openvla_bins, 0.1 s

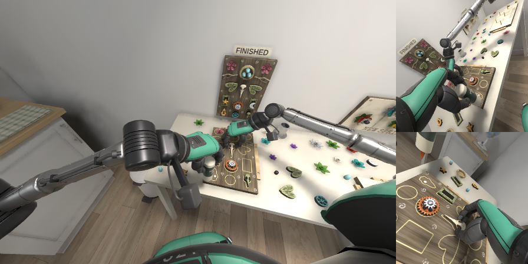R 153 60 590, -2 70 71, -98 -14 11, 22, tips 15 29 124, 23 65 125, 6 66 125, -10 41 61, -22 40 55. L 30 93 380, 14 61 78, -80 54 -28, 28, tips 16 -25 124, 24 -68 125, 6 -68 125, -10 -43 56, -22 -42 51. Base. Head -12 42. Camera 498, 1 -69 -72

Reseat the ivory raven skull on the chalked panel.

128 128 128 128 128 128 17 128 128 128 128 128 128 128 128 128 128 128 128 128 128 128 128 128 128 128 128 128 34 128 128 128 128 128 128 128 128 128 128 128 128 128 128 128 128 128 128 128 128
